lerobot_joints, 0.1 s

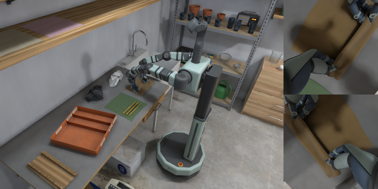R joints 89 -10 25 33 48 -69 -34, 502 -76 878, -84 2 -54, 54 12 -83, 0, tips 12 40 102, 17 48 105, 3 47 105, -11 41 102. L joints 92 -7 18 41 26 -69 -16, 504 88 871, -85 -1 -53, -53 12 84, 0, tips 13 -35 105, 19 -45 106, 4 -43 104, -11 -38 102. Torso joints 794. Base. Camera -305 1377 2039, 41 -67 -62, -84 -54 3
{"right_j1.pos": 88.7, "right_j2.pos": -10.0, "right_j3.pos": 25.3, "right_j4.pos": 32.7, "right_j5.pos": 48.3, "right_j6.pos": -68.7, "right_j7.pos": -33.9, "right_grip.pos": 0, "right_thumb_x.pos": 11.6, "right_thumb_y.pos": 39.6, "right_thumb_z.pos": 101.9, "right_index_x.pos": 17.1, "right_index_y.pos": 47.9, "right_index_z.pos": 105.4, "right_middle_x.pos": 2.9, "right_middle_y.pos": 46.6, "right_middle_z.pos": 104.6, "right_ring_x.pos": -10.8, "right_ring_y.pos": 41.4, "right_ring_z.pos": 101.8, "left_j1.pos": 92.0, "left_j2.pos": -7.4, "left_j3.pos": 17.8, "left_j4.pos": 41.3, "left_j5.pos": 25.6, "left_j6.pos": -68.8, "left_j7.pos": -15.7, "left_grip.pos": 0, "left_thumb_x.pos": 12.5, "left_thumb_y.pos": -34.7, "left_thumb_z.pos": 104.8, "left_index_x.pos": 18.8, "left_index_y.pos": -44.8, "left_index_z.pos": 106.3, "left_middle_x.pos": 4.0, "left_middle_y.pos": -42.9, "left_middle_z.pos": 103.9, "left_ring_x.pos": -10.8, "left_ring_y.pos": -38.3, "left_ring_z.pos": 102.4, "t1.pos": 794.2, "forward.pos": 0.0, "left.pos": 0.0, "turn_left.pos": 0.0}

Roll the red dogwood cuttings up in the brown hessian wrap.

{"right_j1.pos": 88.7, "right_j2.pos": -10.1, "right_j3.pos": 25.1, "right_j4.pos": 32.5, "right_j5.pos": 48.1, "right_j6.pos": -68.9, "right_j7.pos": -33.8, "right_grip.pos": 0, "right_thumb_x.pos": 14.6, "right_thumb_y.pos": 52.6, "right_thumb_z.pos": 95.9, "right_index_x.pos": 17.1, "right_index_y.pos": 34.9, "right_index_z.pos": 100.4, "right_middle_x.pos": 3.9, "right_middle_y.pos": 41.6, "right_middle_z.pos": 102.6, "right_ring_x.pos": -10.8, "right_ring_y.pos": 44.4, "right_ring_z.pos": 101.8, "left_j1.pos": 92.2, "left_j2.pos": -7.3, "left_j3.pos": 18.1, "left_j4.pos": 42.2, "left_j5.pos": 25.7, "left_j6.pos": -68.2, "left_j7.pos": -15.7, "left_grip.pos": 0, "left_thumb_x.pos": 15.5, "left_thumb_y.pos": -54.7, "left_thumb_z.pos": 94.8, "left_index_x.pos": 16.8, "left_index_y.pos": -30.8, "left_index_z.pos": 100.3, "left_middle_x.pos": 4.0, "left_middle_y.pos": -39.9, "left_middle_z.pos": 101.9, "left_ring_x.pos": -10.8, "left_ring_y.pos": -42.3, "left_ring_z.pos": 102.4, "t1.pos": 794.1, "forward.pos": 0.0, "left.pos": 0.1, "turn_left.pos": 0.0}
